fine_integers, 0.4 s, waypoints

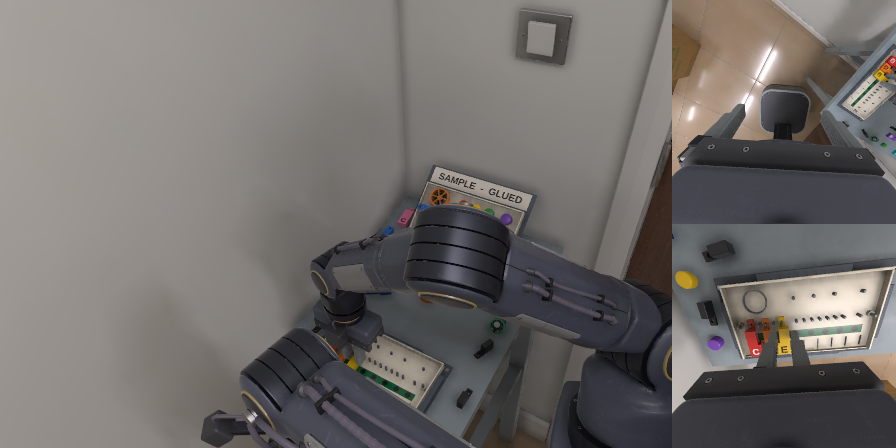R 474 -288 41, 0 0 -100, -89 46 0, 18. L 444 39 264, 0 0 -100, 0 -100 0, 110. Base. Camera 324 285 901, 18 -71 -68, -98 -13 -12
47423,-28802,4059,16256,-26868,16,1796,44398,3875,26381,-31411,-4,24,11000,0,0,0

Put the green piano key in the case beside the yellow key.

38630,-41419,5984,18670,-25235,16,1796,44383,3836,26388,-31413,-3,6,11000,-4,-4,3
